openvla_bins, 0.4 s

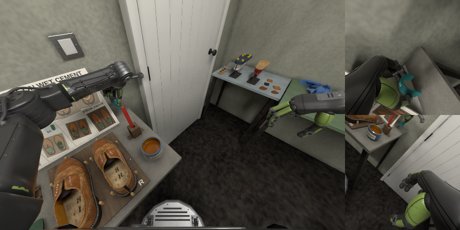R 356 39 359, 0 68 73, -82 -42 39, 61, tips 15 8 124, 24 85 125, 7 85 125, -10 40 66, -22 40 59. L -309 -72 628, -22 81 54, 73 51 -47, 38, tips 15 -21 124, 24 -74 126, 7 -73 125, -9 -41 59, -21 -41 54. Base. Head 0 46. Camera 1392, 0 -69 -72

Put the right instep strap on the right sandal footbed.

128 128 128 128 128 128 163 128 128 128 128 128 128 128 128 128 128 128 128 128 128 128 139 115 98 127 186 190 62 128 128 128 128 128 128 128 128 128 127 128 128 128 127 127 128 128 128 128 128
